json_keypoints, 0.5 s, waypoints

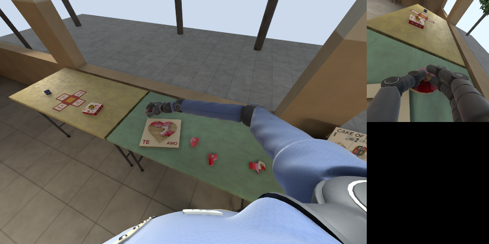R 962 132 95, 57 63 -53, 82 -45 36, 3, tips 0 -16 176, 15 5 177, -15 14 178. Base. Head -10 50. Camera 135 -18 880, 63 -11 -77, -17 -99 0
{"arm": {"points": [892.7, 57.0, 158.5, 952.2, 137.3, 91.1, 971.2, 126.8, 99.3], "thumb": [0.0, -15.8, 176.2], "index": [15.2, 5.4, 176.6], "middle": [-15.2, 14.3, 178.5]}, "base": [0.0, 0.0, 0.000], "head": [-0.170, 0.870]}

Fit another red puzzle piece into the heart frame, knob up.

{"arm": {"points": [777.0, -112.0, 155.5, 811.2, -18.1, 88.3, 829.4, -21.3, 96.1], "thumb": [0.0, -12.1, 174.7], "index": [15.2, 5.3, 176.7], "middle": [-15.2, 6.6, 175.6]}, "base": [0.0, 0.0, -0.001]}
